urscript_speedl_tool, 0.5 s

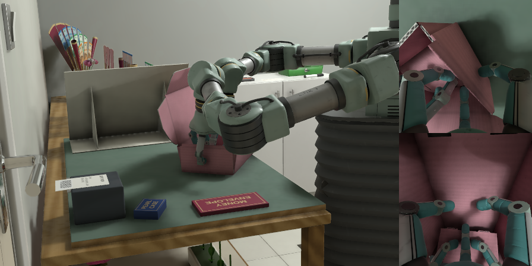R 38 401 1439, -14 99 -9, 64 2 -77, 62, tips 0 -30 133, 27 15 133, -49 29 150. L 6 386 1355, -2 97 26, -35 24 -91, 42, tips 0 33 132, 21 -18 130, -21 -15 131. Base. Camera 439, -1 23 97, 100 4 0

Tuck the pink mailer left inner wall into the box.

speedl(in_tool([-0.027, 0.019, 0.023, 0.00, 0.00, -0.01]), a=5) # right
rq_move(131) # right
set_thumb([0.000, 0.000, 0.000]) # right
set_index([0.000, 0.000, 0.000]) # right
set_middle([0.029, -0.010, 0.008]) # right
speedl(in_tool([0.000, -0.004, 0.002, 0.00, 0.00, 0.00]), a=5) # left
rq_move(202) # left
set_thumb([0.000, 0.005, 0.002]) # left
set_index([0.010, -0.005, 0.005]) # left
set_middle([-0.010, -0.006, 0.003]) # left
set_base([0.000, 0.000, 0.002])
